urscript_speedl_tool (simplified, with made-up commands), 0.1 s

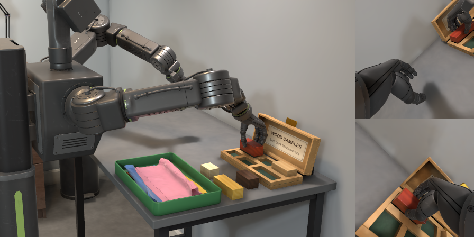R 251 556 1585, 0 100 0, 87 0 49, 31, tips 12 15 104, 17 59 105, 4 59 106, -10 58 102, -23 55 92. L 49 480 1746, 0 100 0, -90 0 -43, 48, tips 12 -9 104, 18 -70 106, 3 -70 105, -11 -70 102, -23 -72 91. Base. Camera 1412, 0 29 96, 100 -2 0

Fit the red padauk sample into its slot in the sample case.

right: speedl(in_tool([0.001, 0.002, 0.012, -0.02, -0.06, 0.01]), a=5)
right: rq_move(203)
right: set_thumb([0.000, 0.000, 0.000])
right: set_index([0.000, 0.000, 0.000])
right: set_middle([0.000, 0.000, 0.000])
right: set_ring([0.000, 0.000, 0.000])
right: set_little([0.000, 0.000, 0.000])
left: speedl(in_tool([0.000, 0.000, 0.000, 0.00, 0.00, 0.00]), a=5)
left: rq_move(102)
left: set_thumb([0.000, 0.000, 0.000])
left: set_index([0.000, 0.000, 0.000])
left: set_middle([0.000, 0.000, 0.000])
left: set_ring([0.000, 0.000, 0.000])
left: set_little([0.000, 0.000, 0.000])
set_base([0.000, 0.000, 0.00])
